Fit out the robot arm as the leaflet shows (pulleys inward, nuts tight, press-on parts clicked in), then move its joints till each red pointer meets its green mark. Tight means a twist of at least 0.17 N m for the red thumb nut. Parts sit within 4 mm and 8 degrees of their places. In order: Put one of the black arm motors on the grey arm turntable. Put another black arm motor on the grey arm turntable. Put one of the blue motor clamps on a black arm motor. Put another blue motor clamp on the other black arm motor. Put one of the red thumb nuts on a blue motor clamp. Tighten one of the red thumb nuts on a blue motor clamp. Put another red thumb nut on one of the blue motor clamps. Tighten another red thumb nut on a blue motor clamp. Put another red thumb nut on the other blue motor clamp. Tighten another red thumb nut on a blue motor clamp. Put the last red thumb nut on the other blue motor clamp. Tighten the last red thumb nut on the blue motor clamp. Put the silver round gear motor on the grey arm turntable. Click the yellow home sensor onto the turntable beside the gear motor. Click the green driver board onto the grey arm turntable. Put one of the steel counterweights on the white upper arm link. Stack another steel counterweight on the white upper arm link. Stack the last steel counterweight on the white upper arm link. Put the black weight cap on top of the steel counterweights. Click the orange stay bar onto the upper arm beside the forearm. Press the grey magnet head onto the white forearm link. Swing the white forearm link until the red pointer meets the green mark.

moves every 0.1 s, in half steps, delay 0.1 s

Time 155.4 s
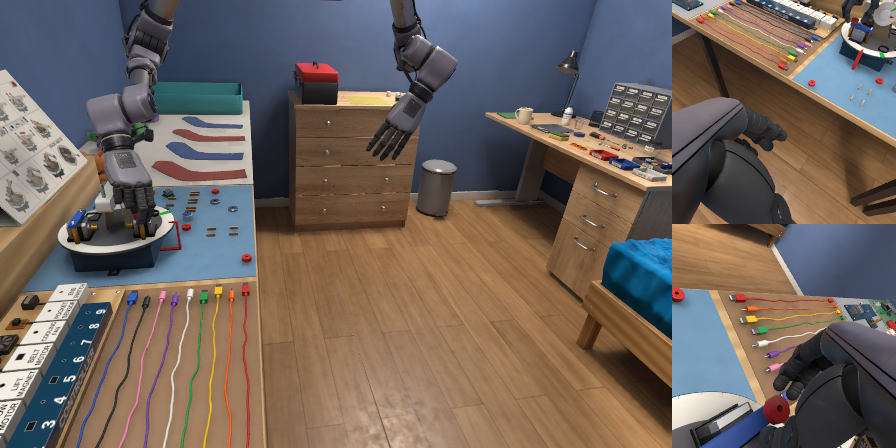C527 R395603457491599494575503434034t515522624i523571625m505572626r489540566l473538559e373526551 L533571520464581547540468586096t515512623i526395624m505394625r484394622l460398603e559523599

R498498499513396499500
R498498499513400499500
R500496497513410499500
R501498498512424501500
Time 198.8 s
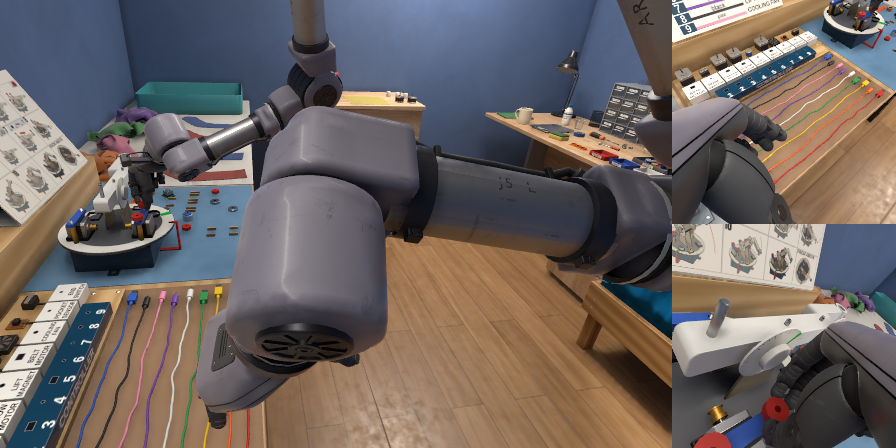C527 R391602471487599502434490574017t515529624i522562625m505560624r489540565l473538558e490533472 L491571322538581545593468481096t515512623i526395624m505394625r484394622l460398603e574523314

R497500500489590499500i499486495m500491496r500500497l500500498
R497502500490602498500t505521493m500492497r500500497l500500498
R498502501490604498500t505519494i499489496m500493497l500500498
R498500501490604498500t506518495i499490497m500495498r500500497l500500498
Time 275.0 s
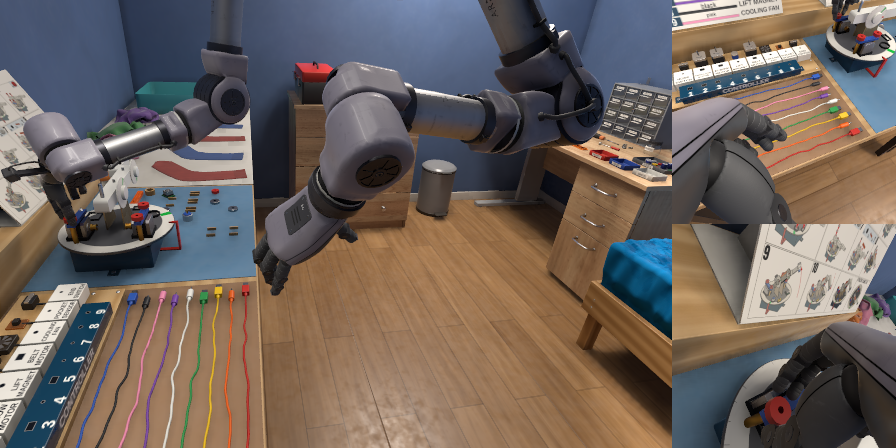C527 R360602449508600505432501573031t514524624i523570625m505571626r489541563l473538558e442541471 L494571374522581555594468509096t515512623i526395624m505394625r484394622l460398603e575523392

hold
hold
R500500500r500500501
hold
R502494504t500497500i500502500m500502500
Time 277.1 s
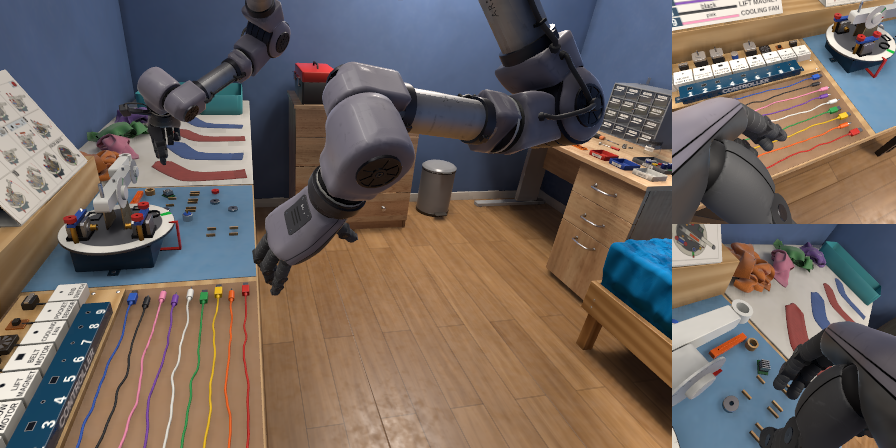C527 R388591518500600501459499591036t515522624i523573626m505572625r489540566l473538559e456513542 L494571374522581555594468509096t515512623i526395624m505394625r484394622l460398603e575523391

R532546595500512500500
R532550593500512500500
R531554591503512501500
R530556585503512501500
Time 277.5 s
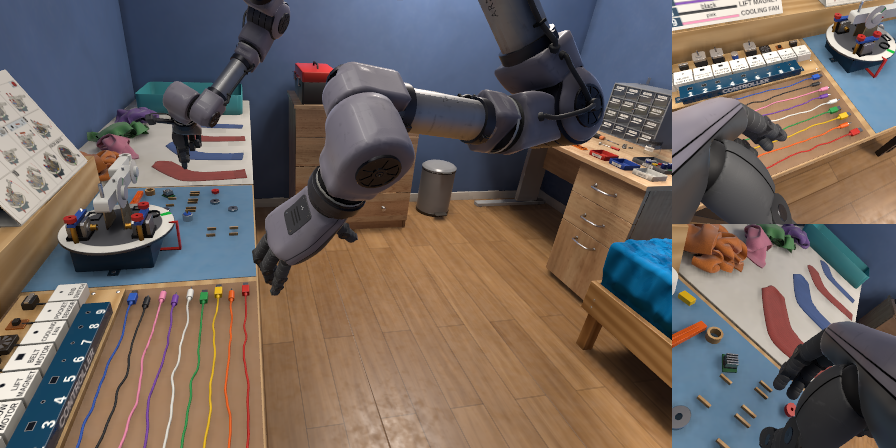C527 R395602539500600501468499595036t515522624i523573626m505572625r489540566l473538559e456503550 L494571374522581555594468509096t515512623i526395624m505394625r484394622l460398603e575523392

R531560582503512501500
R532562578503512501500
R534564573503512501500
R530556559503510501500
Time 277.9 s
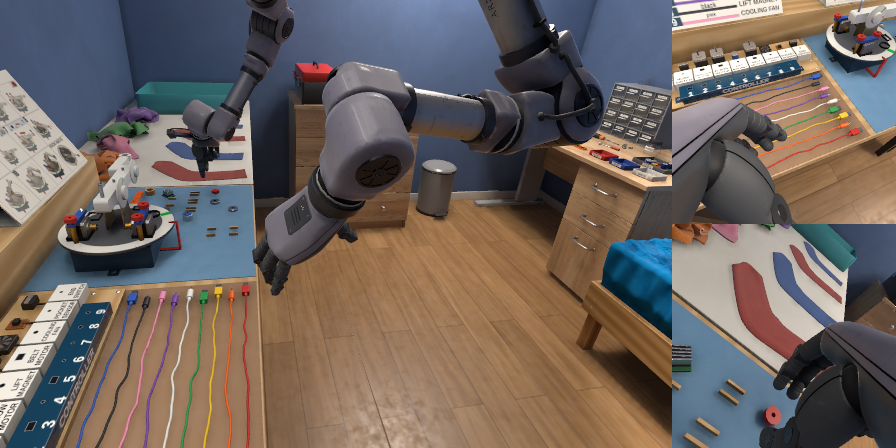C527 R401614555499600503476497597036t515522624i523573626m505572625r489540566l473538559e459505548 L494571374522581555594468509096t515512623i526395624m505394625r484394622l460398603e575523392

R523542542
R516530528500504500500
R508514514
hold
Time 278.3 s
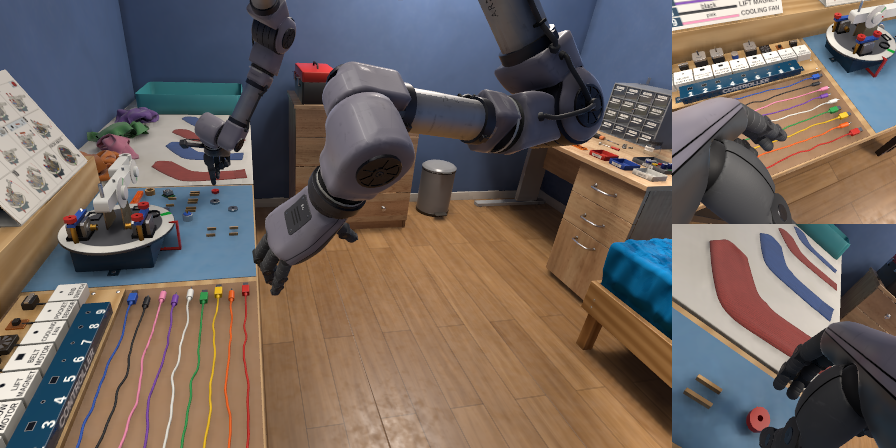C527 R406624566499600503482497598036t515522624i523573626m505572625r489540566l473538559e460511543 L494571374522581555594468509096t515512623i526395624m505394625r484394622l460398603e575523392

hold
hold
R498516501502500499500
R496534502
R496538500
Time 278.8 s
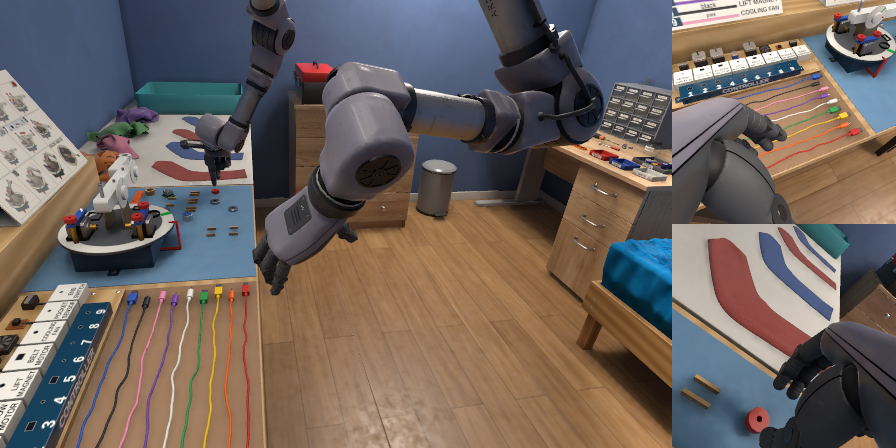C527 R406625566500600504481496598036t515522624i523573626m505572625r489540566l473538559e460513542 L494571374522581555594468509096t515512623i526395624m505394625r484394622l460398603e575523392

R496534502
R498526501
R500518500
R502510499
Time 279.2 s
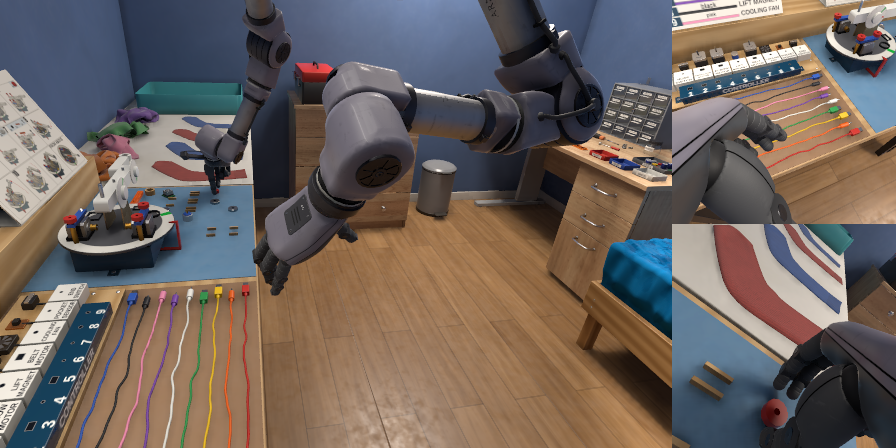C527 R406633566500600504482496598036t515522624i523573626m505572625r489540566l473538559e458520535 L494571374522581555594468509096t515512623i526395624m505394625r484394622l460398603e575523392

hold
hold
Rt500502500i500498500m500498500
Rt500505500i499494500m500495500
hold
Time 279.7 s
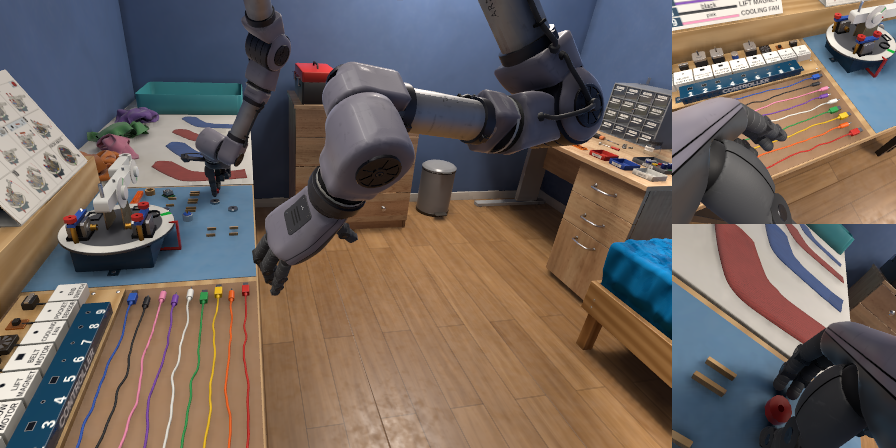C527 R406634566500600504481496598034t515522624i523572626m505572625r489540566l473538559e457521534 L494571374522581555594468509096t515512623i526395624m505394625r484394622l460398603e575523392

Rt500505500i499494500m500495500
Rt500504500i499494500m500495500
Rt500504500i499494500m500495500
Rt500505500i499494500m500495500
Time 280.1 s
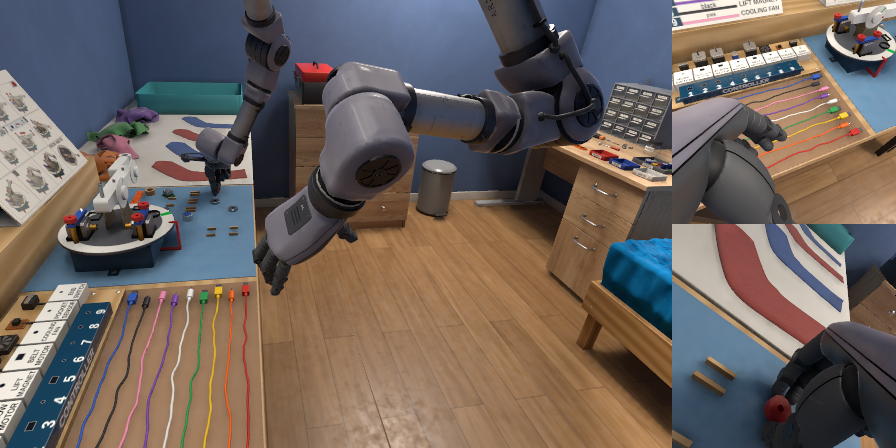C527 R406634566500600504481496598022t515527624i522564626m505565625r489540566l473538559e457521534 L494571374522581555594468509096t515512623i526395624m505394625r484394622l460398603e575523392

Rt500505500i499494500m500495500
Rt501500500i500499500m500498500
Rt501508498i500496498m500498499r500500499
Rt502515496i499493497m500495497r500500497l500500498
